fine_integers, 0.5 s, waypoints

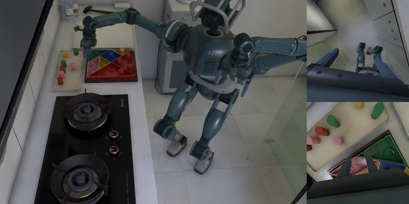R 361 -608 87, 7 -17 -98, -92 -39 0, 41. L 328 256 295, 0 0 -100, 0 -100 0, 110. Base. Camera 1269 536 1021, -61 -43 -67, -62 78 6
36133,-60800,8726,25288,-16777,2337,4081,32848,25588,29457,-31415,0,-14,11000,0,0,0

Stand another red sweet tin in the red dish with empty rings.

50389,-66626,7300,25696,-14864,3886,4080,32861,25590,29420,-31415,-2,2,11000,-3,-4,0
